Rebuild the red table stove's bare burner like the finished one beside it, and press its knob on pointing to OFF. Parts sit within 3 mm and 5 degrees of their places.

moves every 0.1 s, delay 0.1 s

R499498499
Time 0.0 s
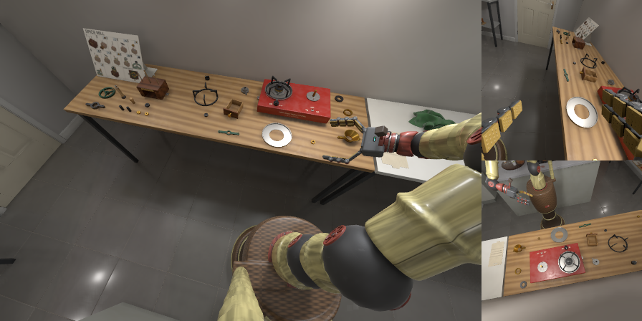C562 R584636347423549541528469591132e577534268

B502501499
B506502498
B512504496
B518507493
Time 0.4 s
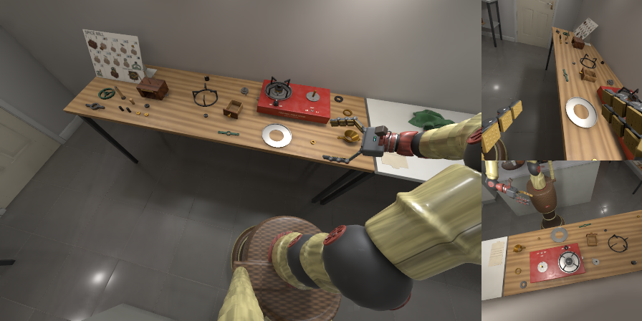C562 R584636348423548541528469591132e577534269

B524510491
B530511489
B535513487
B539514486
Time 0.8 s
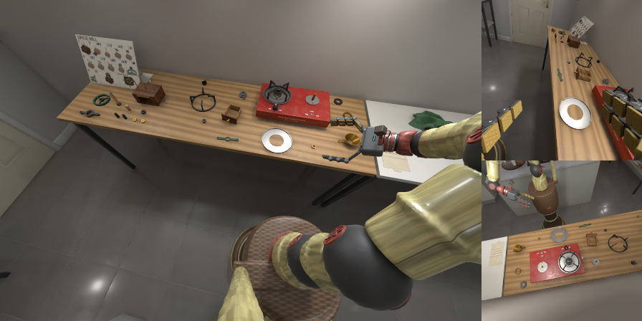C562 R584636348423549541528469591132e577534267

B542516485
B545516484
B547517482
B547517482
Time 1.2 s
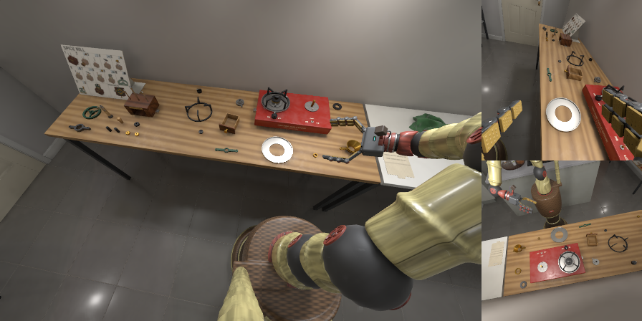C562 R584636347423549541528469591132e578534266

B547518483
B546517483
B545516484
B542515485
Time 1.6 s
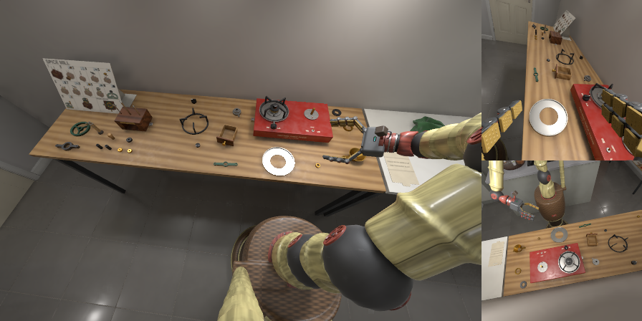C562 R584636347423549541528469591132e578534266

B538514486
B534513487
B529511489
B523509492
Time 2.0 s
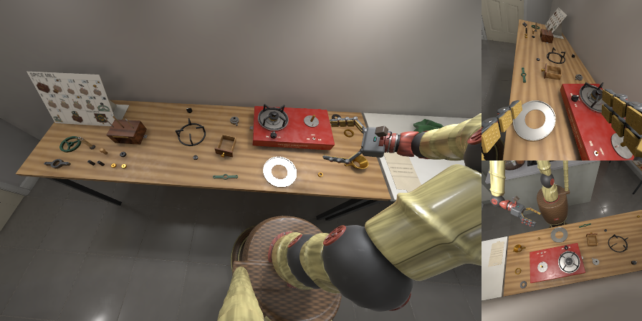C562 R584636346423549541528469591132e577534267

B517507494
B512504496
hold
hold
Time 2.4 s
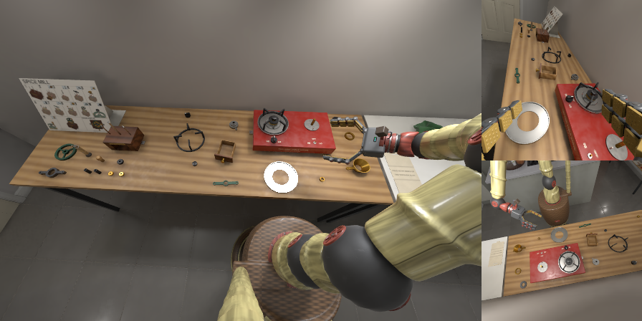C562 R584636346423549541528469591132e577534267

hold
hold
hold
hold
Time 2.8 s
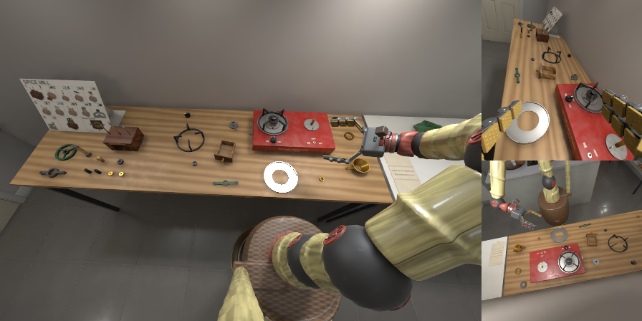C562 R584636347423549541528469591132e577534268

hold
hold
hold
R495500498502498496460
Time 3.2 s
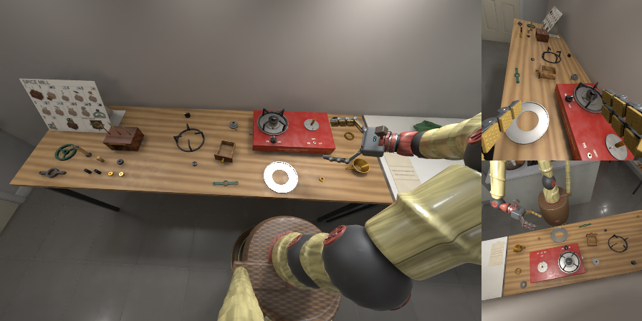C562 R584636347423549541528469591132e577534268

R491502497503496493460
R486504496505494489460
R484506495506493486500
R483506494506492484500
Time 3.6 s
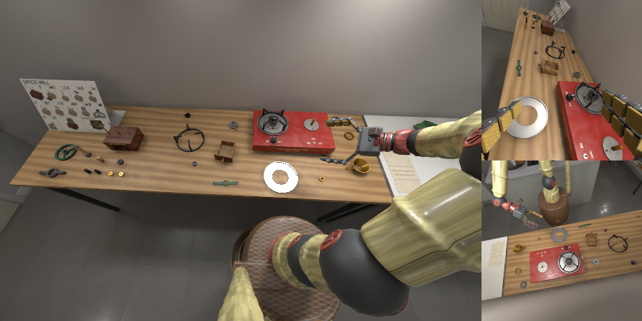C562 R580638346426555539519461590132e573533266

R483506494506491484500
R483506494506490485460
R483506494506489485460
R484506495507489485460
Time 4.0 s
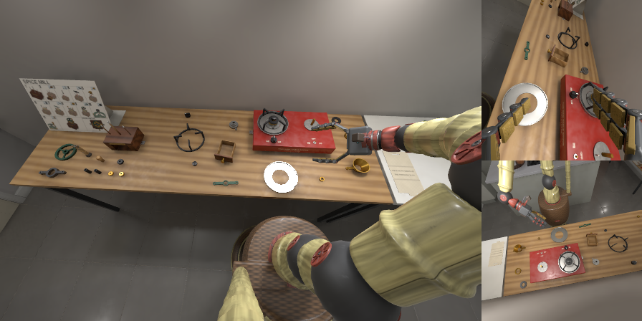C562 R574641344434567535497452587105e564530261

R484506495507489485460
R484506494506490485460
R484506494506489485460
R484505495506489485460
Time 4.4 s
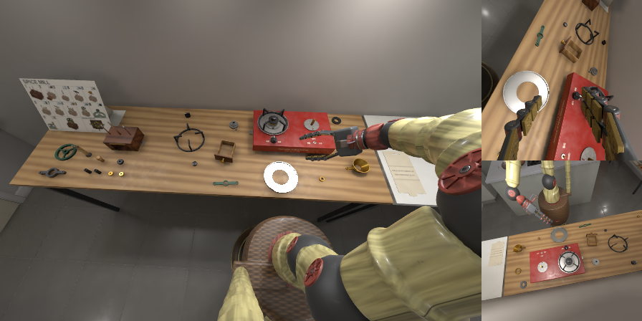C562 R567644343445577532473447580068e556529254

R484506495505488486460
R485505495505488486466
R485506494505488486500
R486505495505488486500
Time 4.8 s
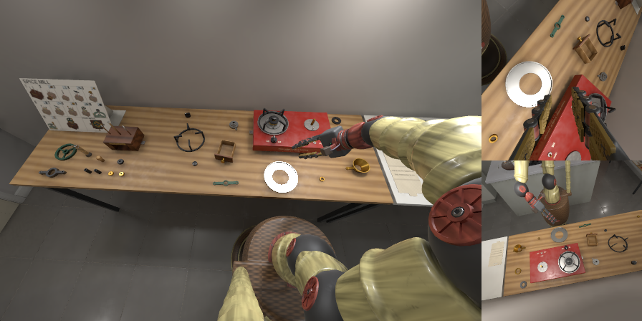C562 R561647341457585530449449569032e550528247

R485505494505487487500
R485505495505487487500
R485505495505487487500
R486505495505487487500
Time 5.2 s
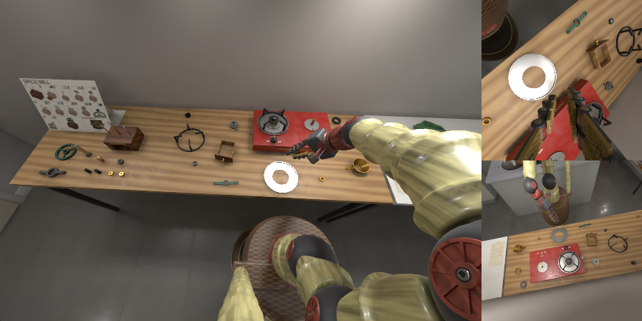C562 R555650339469590529428457555020e547528240

R486505495504487487500
R486506495504487487500
R486506495504487487500
R486505495504487487500
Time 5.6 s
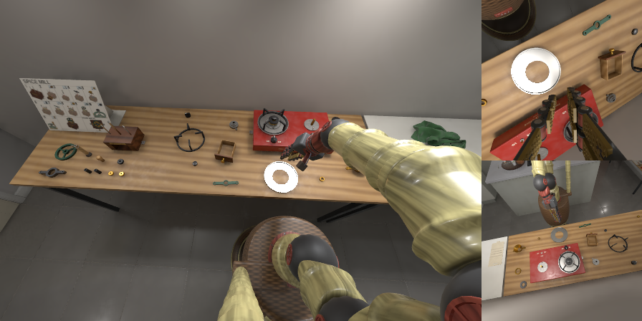C562 R548654338482594531411472535020e547529232

R486504495504487487500
R486505495504486487500
R485506494503486488500
R484505495503485490500
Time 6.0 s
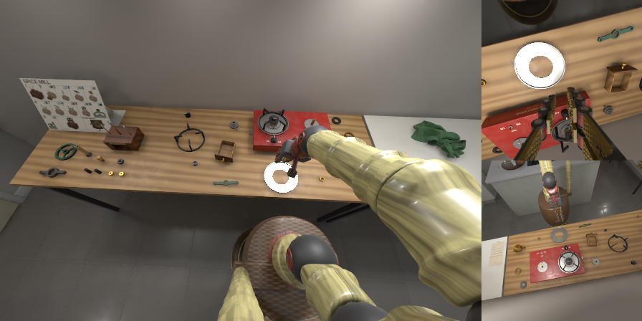C562 R542656336493594533402487518020e549529230

R484506495502484492500
R484506494501483495500
R484506495501484496500
R487504495501487497500
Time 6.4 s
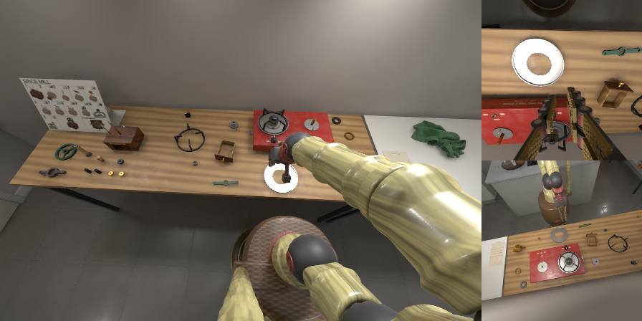C562 R535659334496594535400498492020e551529230

R491503496500490498500
hold
hold
hold
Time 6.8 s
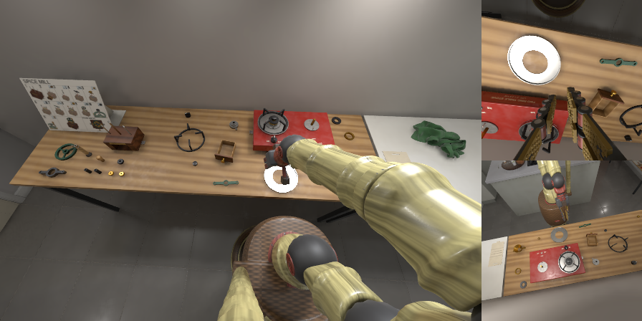C562 R532661334495594534401501483020e551529231

hold
hold
R501497498
hold
hold
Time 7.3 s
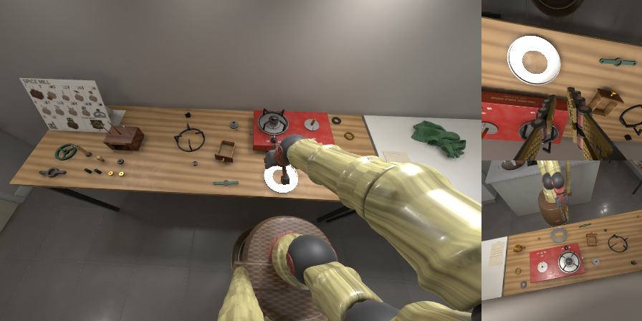C562 R532660334494594534401500483020e551529231

hold
hold
R502502499e500503500
R502508498e500509500
R501515498500499500500e500517499
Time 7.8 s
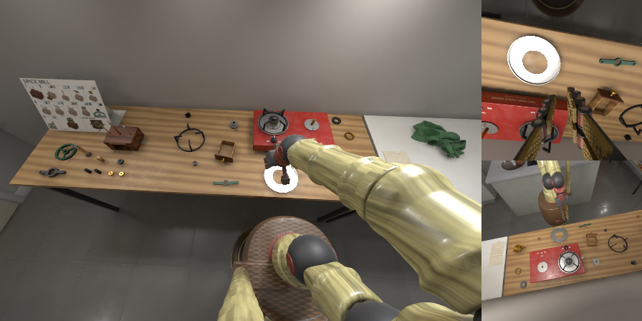C562 R532660333494594534401500483020e551530231

R501520499e500522500
R501525499e499524503
R501526499e499523504
R501525499e499523503
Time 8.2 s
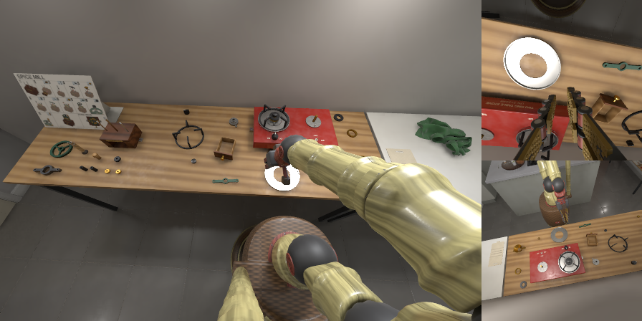C562 R532661333494594534402500482020e551530232

R501522499e500523500
R501522498e500523500
R501521498e500523500
R501521499e500523501
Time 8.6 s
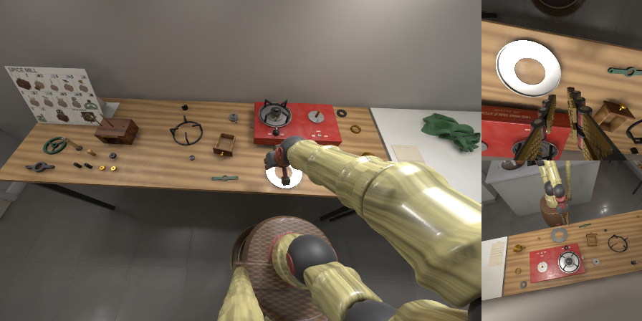C562 R532662333494594534402500482020e551529232

R501522499e500523501
R501522499e500523501
R501521499e500523500
R501518499e500523497
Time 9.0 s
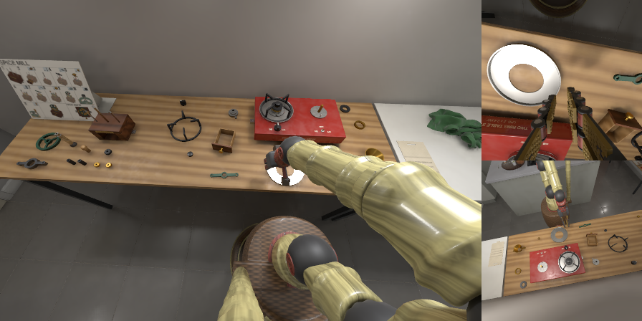C562 R532662333494594534402500482020e551530232

R501512499e501520495
R501505499e501511496
hold
hold
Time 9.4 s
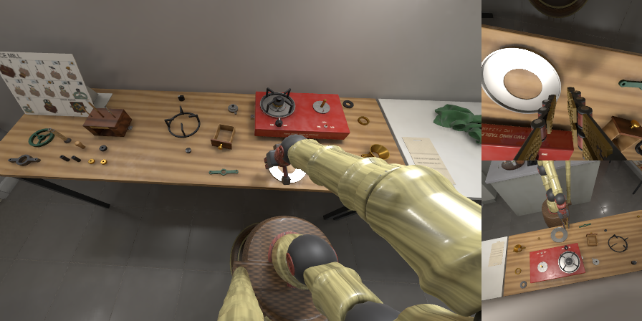C562 R532660333494594534402500482020e551529230

hold
hold
R501510503
R501520507
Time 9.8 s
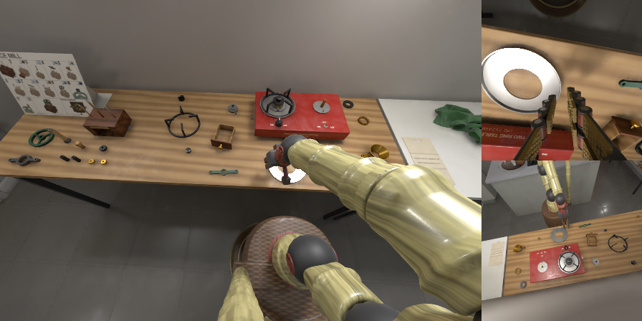C562 R532660334494594534402500482020e551529232

R501526508500501501500
R501523507
R501520502501500500500
R501515500
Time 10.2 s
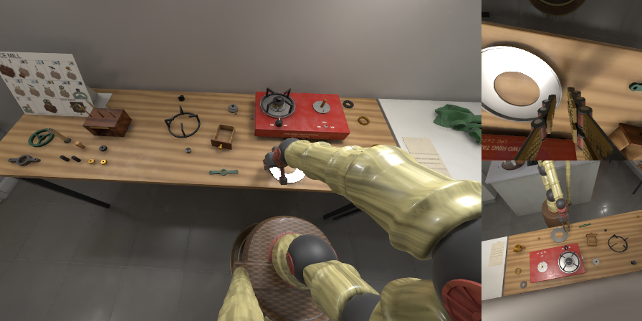C562 R532670336494594534401499483020e549530241

R501507499
hold
hold
R501500499500500500479
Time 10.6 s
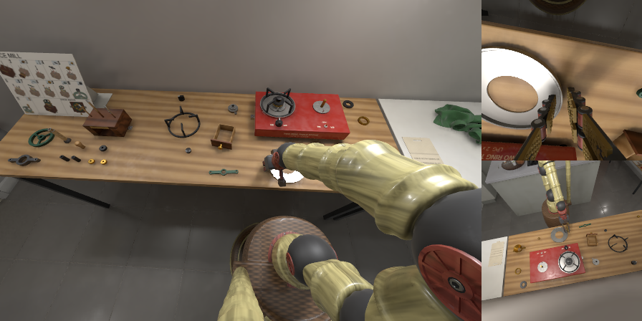C562 R532674337494594534401500483020e548531245

hold
hold
hold
hold
hold
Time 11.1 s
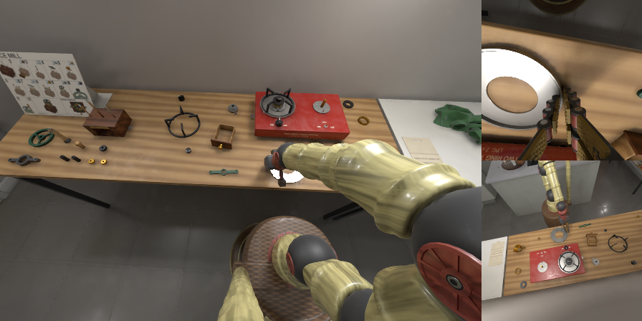C562 R532674337494594534401500483003e548531246

hold
hold
hold
hold
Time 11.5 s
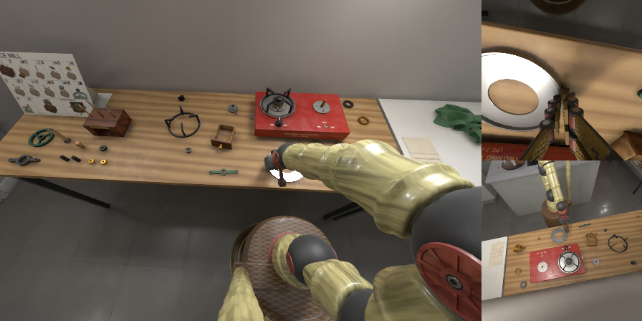C562 R532674337494594534401500483002e548531246

R501496499
R501486499
R501474500
R504462506500502500500
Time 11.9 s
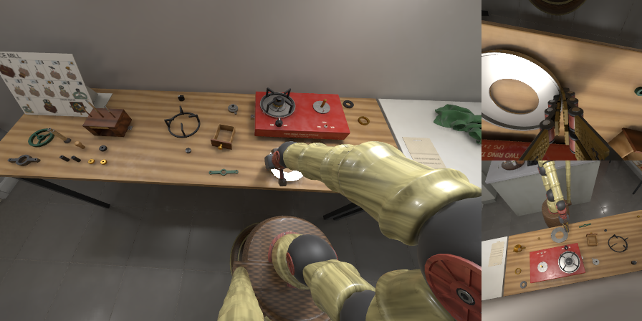C562 R532669337494594534401500483002e549530241

R509455513500503499500
R515454524500505499500
R519458532500506498500
R523465539501507498500
